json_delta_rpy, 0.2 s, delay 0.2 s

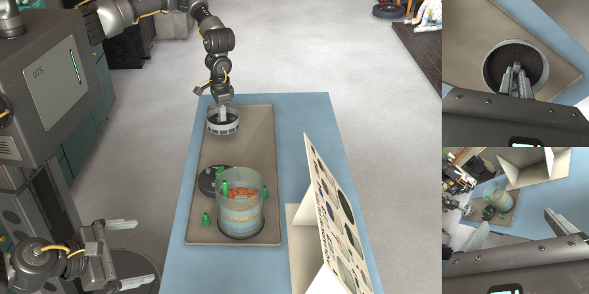R 447 -321 239, 57 66 -49, 55 -75 -37, 110. L 433 409 89, 0 0 -100, -50 87 0, 11. Camera 779 -793 901, -23 76 -60, 97 24 -6

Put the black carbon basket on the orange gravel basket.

{"left": {"position": {"x": -0.2, "y": -0.2, "z": 1.0}, "grip": 0.00}}
